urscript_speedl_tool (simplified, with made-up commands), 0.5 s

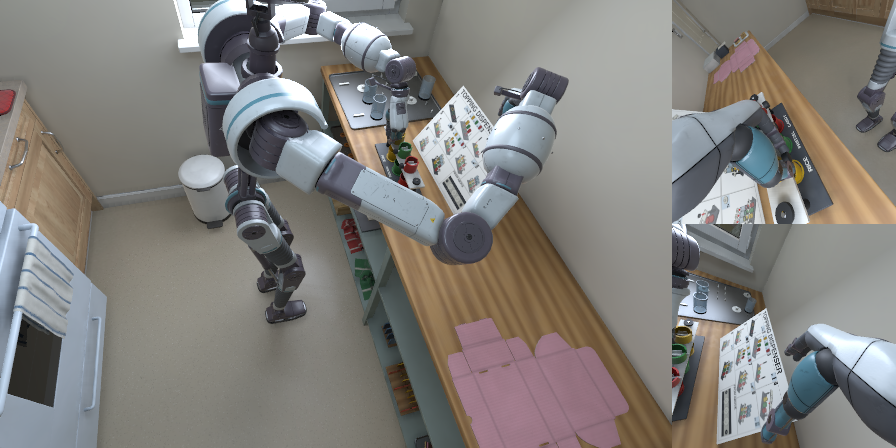R 576 783 927, 1 100 0, 34 0 94, 119, tips 21 -14 152, 30 130 154, 6 130 155. L 284 1026 1117, -1 99 17, -23 -17 96, 6, tips 23 -39 153, 25 -74 155, 9 -56 78. Base. Camera 2012, 6 83 56, 100 -7 0

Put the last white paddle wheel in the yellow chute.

right: speedl(in_tool([0.000, 0.000, 0.000, 0.00, 0.00, 0.00]), a=5)
right: rq_move(0)
right: set_thumb([0.000, 0.000, 0.000])
right: set_index([0.000, 0.000, 0.000])
right: set_middle([0.000, 0.000, 0.000])
left: speedl(in_tool([-0.004, 0.001, 0.000, 0.00, 0.00, 0.00]), a=5)
left: rq_move(240)
left: set_thumb([-0.008, 0.037, 0.010])
left: set_index([-0.004, -0.033, 0.012])
left: set_middle([0.000, 0.000, 0.000])
set_base([0.000, 0.000, 0.000])
